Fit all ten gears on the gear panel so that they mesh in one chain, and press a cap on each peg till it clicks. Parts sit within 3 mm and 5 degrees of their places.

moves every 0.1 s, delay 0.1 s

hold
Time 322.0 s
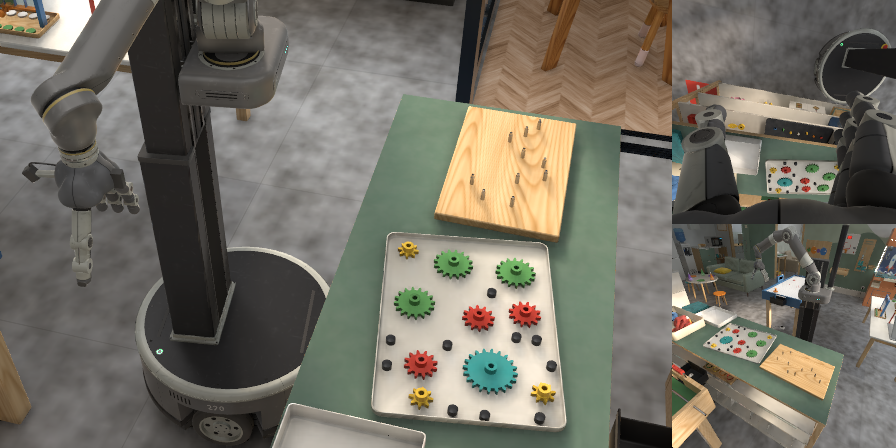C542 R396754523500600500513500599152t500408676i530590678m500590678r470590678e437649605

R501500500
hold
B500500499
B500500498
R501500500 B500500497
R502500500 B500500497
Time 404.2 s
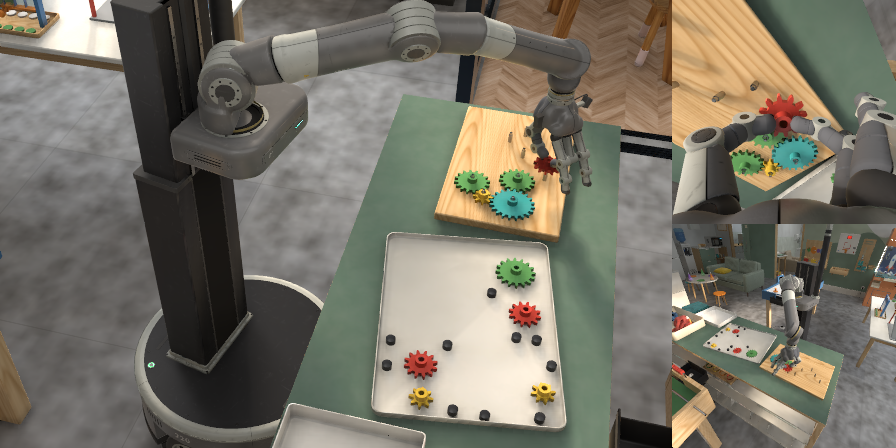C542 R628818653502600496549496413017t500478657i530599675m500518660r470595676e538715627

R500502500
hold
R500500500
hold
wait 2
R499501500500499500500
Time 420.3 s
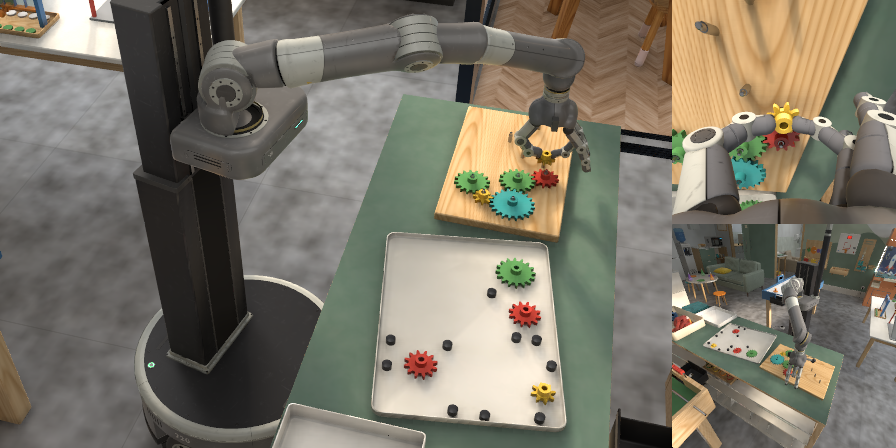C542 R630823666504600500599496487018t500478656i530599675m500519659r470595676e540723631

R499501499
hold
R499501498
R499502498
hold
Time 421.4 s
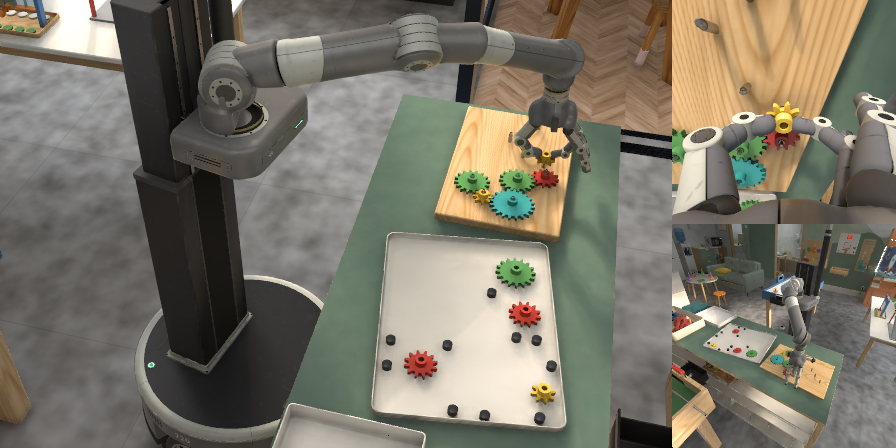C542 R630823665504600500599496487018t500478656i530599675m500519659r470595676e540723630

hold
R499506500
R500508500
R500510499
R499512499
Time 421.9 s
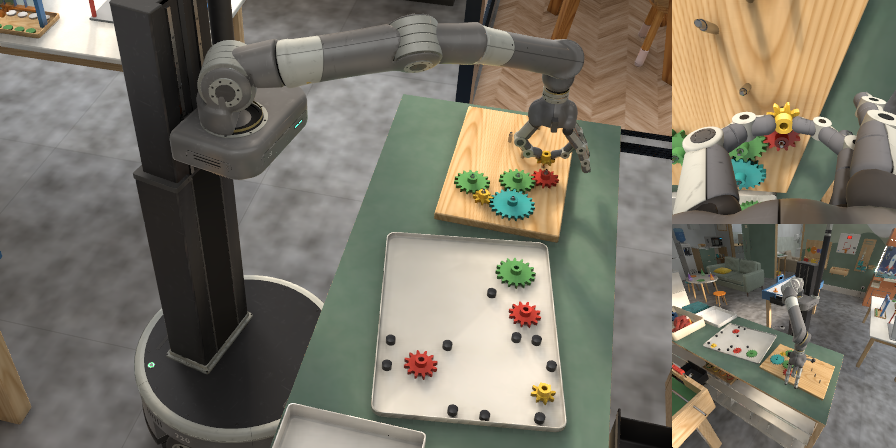C542 R630823666504600500599496487018t500478655i530599675m500519659r470595676e540723631

R499514499
R500501500
hold
hold
hold
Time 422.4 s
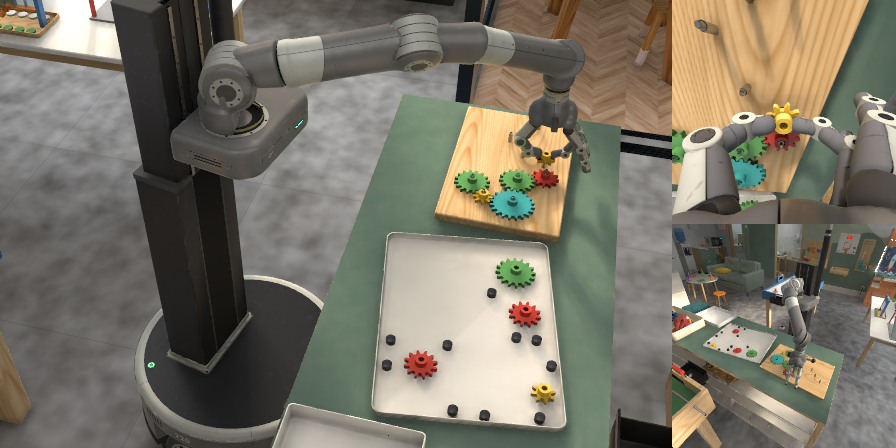C542 R630823666504600500599496487018t500478656i530599675m500519659r470595676e540723631

hold
hold
R499502499500499500500
R499501499
R499501499500499500500
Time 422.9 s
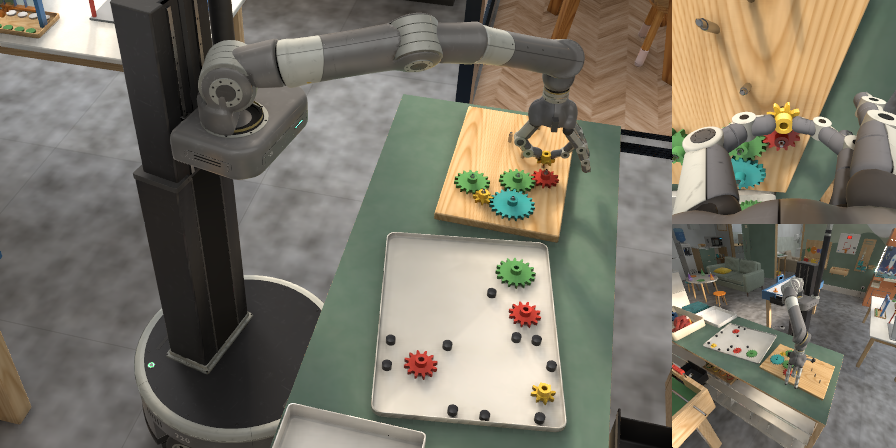C542 R630823665504600500599496488018t500478656i530599675m500519659r470595676e540723630

hold
R500502499
hold
R500502500
R500502501
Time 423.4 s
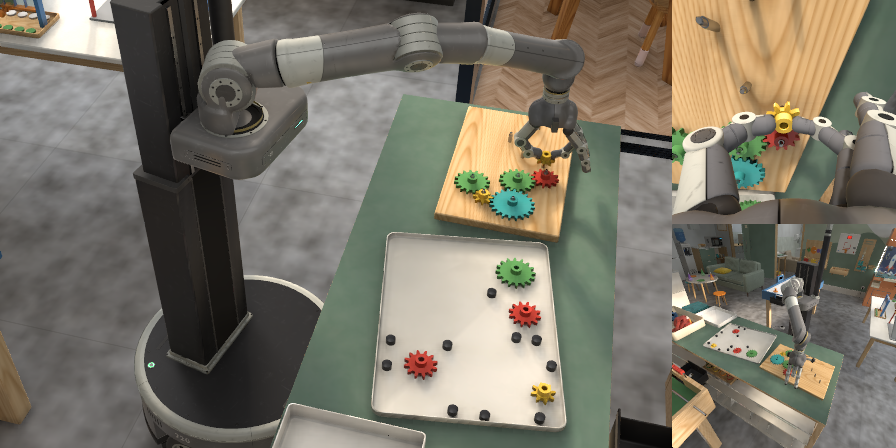C542 R630823665504600500599496488018t500478656i530599675m500519659r470595676e540723630

R499502501
hold
R499502499
hold
R499502499
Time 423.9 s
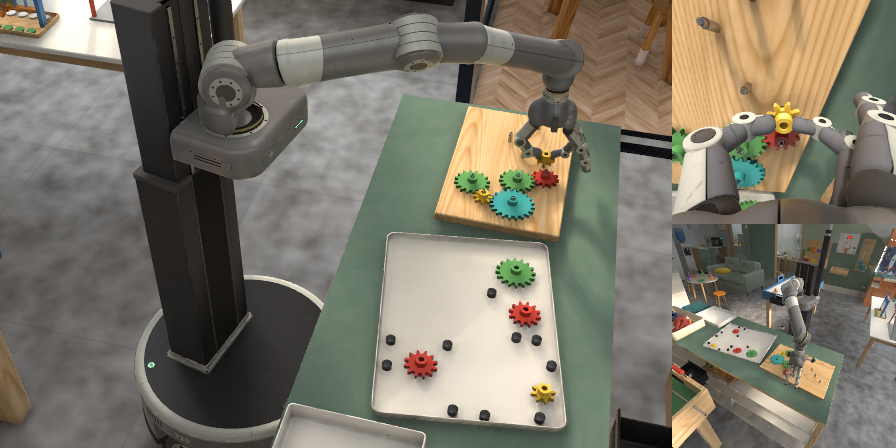C542 R630823665504600500599496488018t500478656i530599675m500519659r470595676e540722630

R500502499
R501503499
R501503500
R500503501
hold
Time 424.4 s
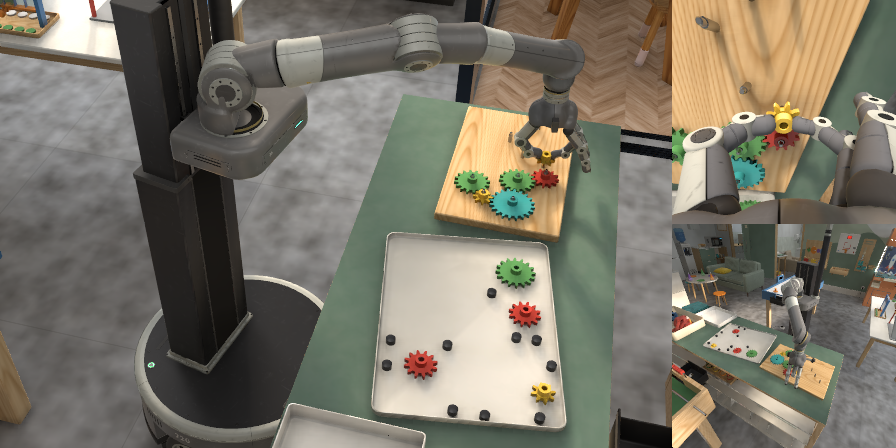C542 R630823665504600500599496488018t500478656i530599675m500519659r470595676e540723631

hold
R499503500
hold
hold
R499504500
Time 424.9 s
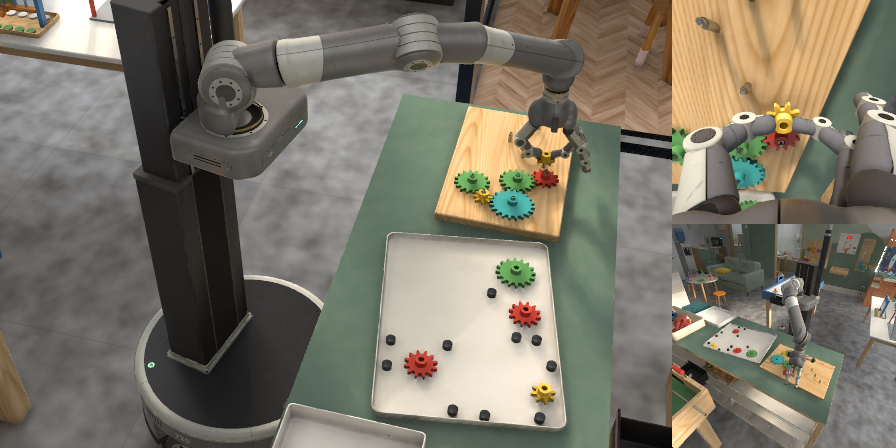C542 R630823665504600500599496488018t500478656i530599675m500519659r470595676e540723630

R499506499
R500508499
R500510500
R499512500
R499514499
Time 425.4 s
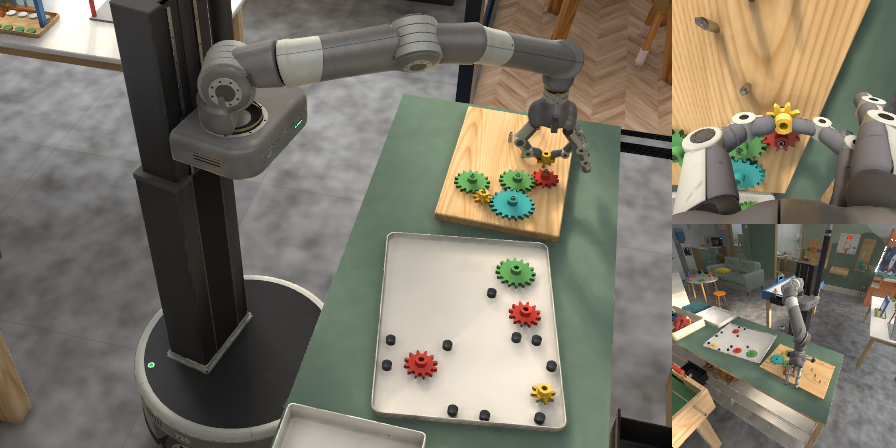C542 R630824666504600500599496488018t500478655i530599675m500519658r470595676e540723631

R501501500
hold
R500502500
hold
hold
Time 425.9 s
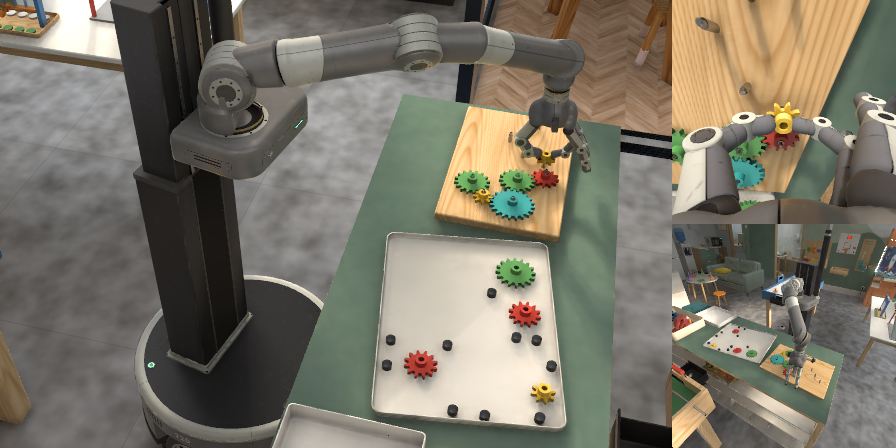C542 R630823665504600500599496488018t500478656i530599675m500519659r470595676e540723631

hold
R499502499
hold
R498502500
hold
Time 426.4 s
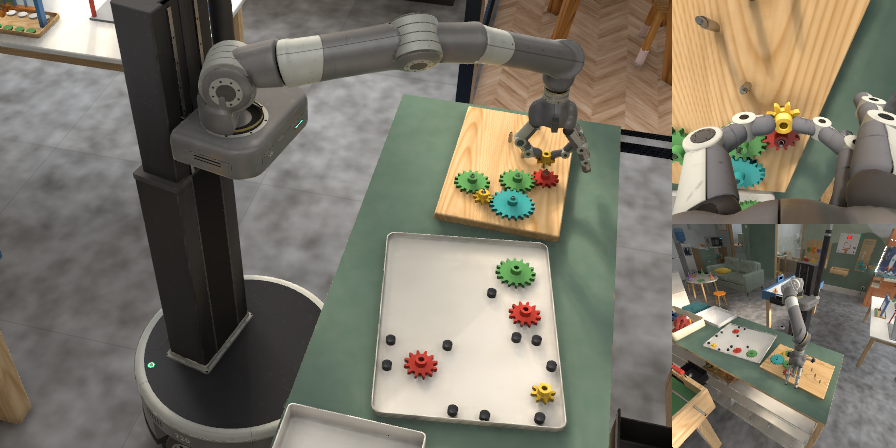C542 R629823665504600500599496488018t500478656i530599675m500519659r470595676e540722630

hold
hold
R500502500
hold
hold
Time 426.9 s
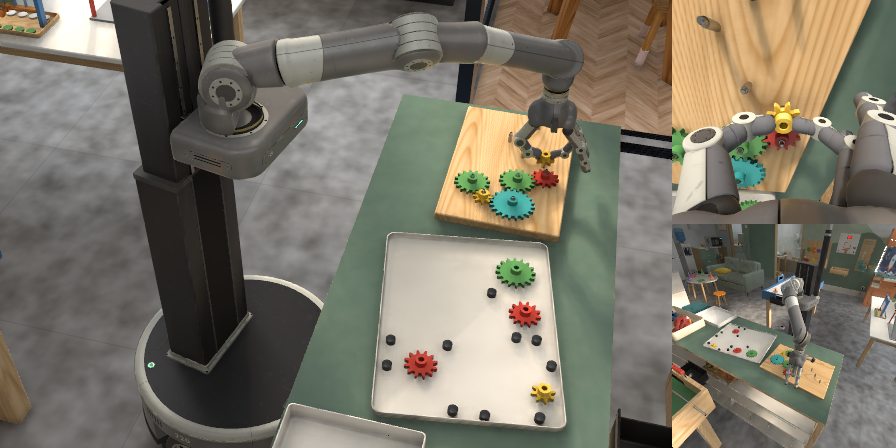C542 R629823665504600500599496488018t500478656i530599675m500519659r470595676e540722630

R501502501
R500502501
R499502501
R498501500i500498500
Rt500502500i500499500m500495498r500501500
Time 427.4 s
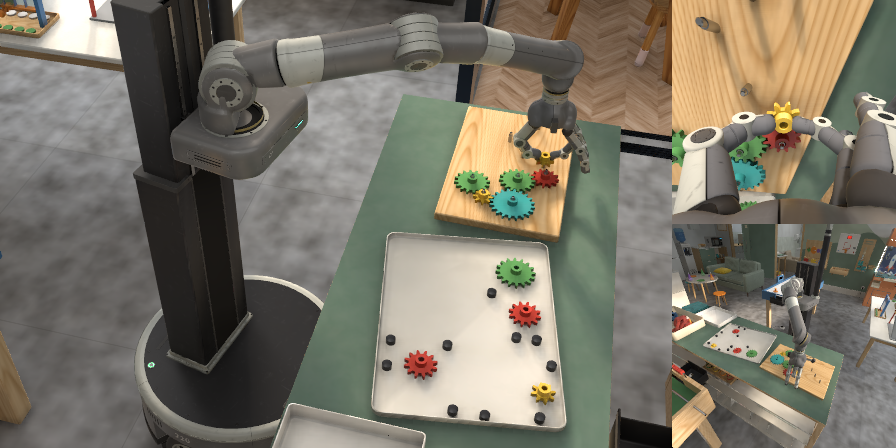C542 R629824666504600500599496488018t500478657i530598675m500519660r470595676e540722630

R499499499i500502498m500496499r500505498
R500500498i500505497m500495498r500507497
R501500498i500506497m500496499r500507496
R502500499i500506497r500506497
R501500501i500505498r500505497
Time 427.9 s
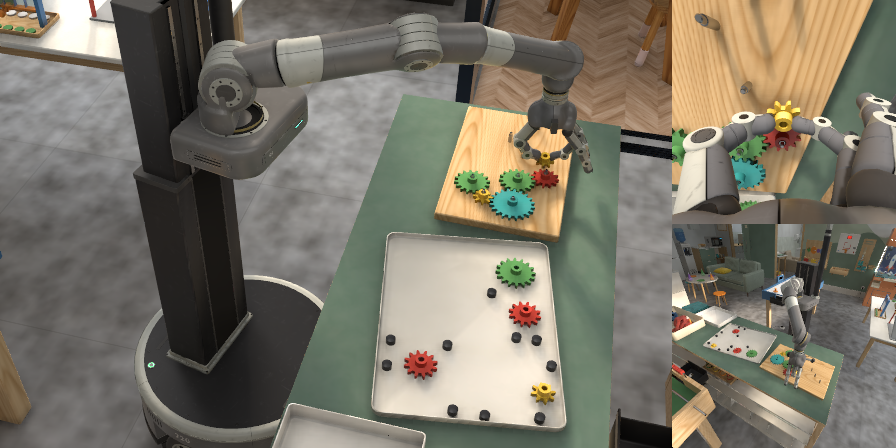C542 R630824665504600500599496488019t500477658i530603672m500519660r470603672e540723630

R499500501i500504498
hold
hold
hold
R500500500
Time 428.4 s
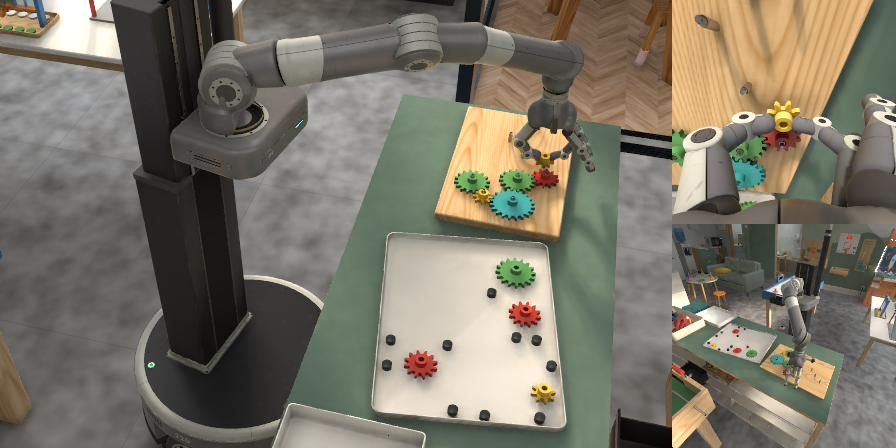C542 R629824665504600500599496488019t500477658i530607670m500519660r470606670e540723630

R500502500
R500504500
R500505500
R499506500
R499506500
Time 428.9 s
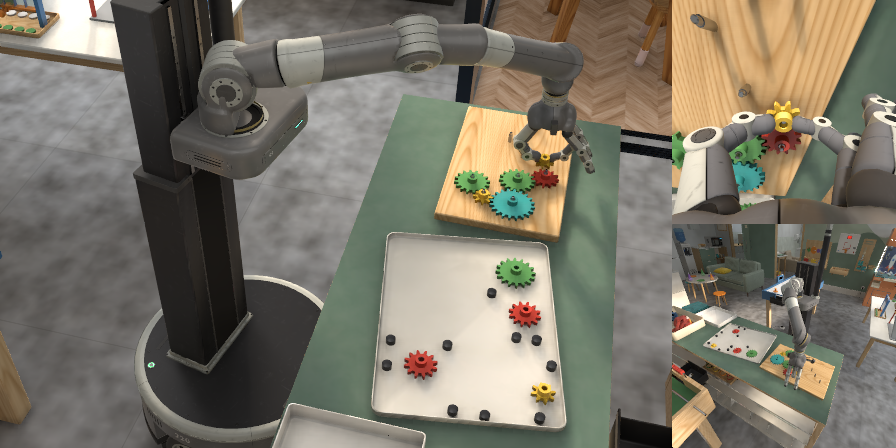C542 R629826666504600500599496488019t500477658i530607670m500519660r470606670e540724631

R499506499m500495498r500501500
R499506499t500503499i500498501r500499501
R499506499i500496502m500493497r500496502
Rt500504498i500494503r500495503
Ri500493504m500492496r500494503
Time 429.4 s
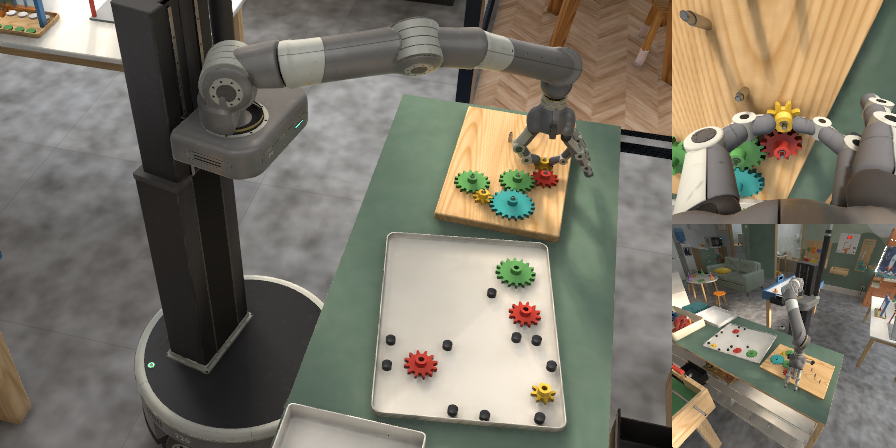C542 R629828666504600500599496489018t500478657i530603672m500519660r470603672e541725631

Rt500504498i500493504m500491496r500494503
Ri500494503
Rt500503499i500497501m500493497
Rt500501500i500501499m500498499r500501499
R500499499t500499500i500504498m500501500r500503499
Rt500498500m500502500
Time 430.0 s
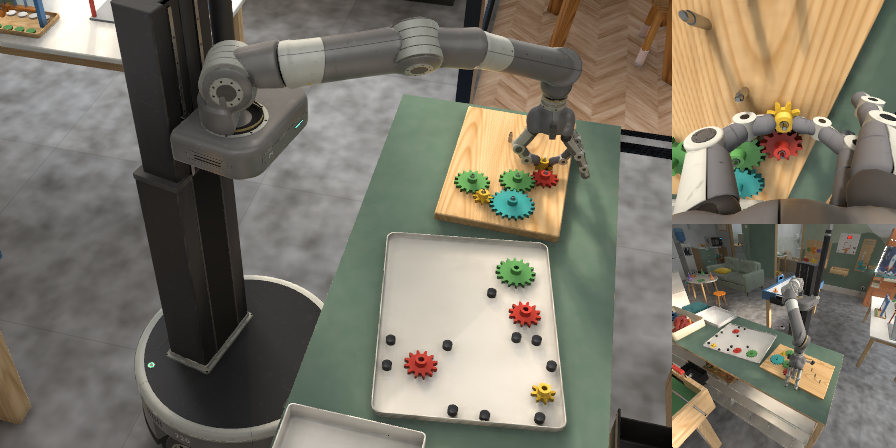C542 R629828666504600500599496489018t500478657i530597675m500520660r470598675e541725631

Rt500496500m500503500r500502499
Rt500496500m500503500
Rt500497500
R500499500t500499500i500512493m500502500r500511493
R500494500i500516490r500516490
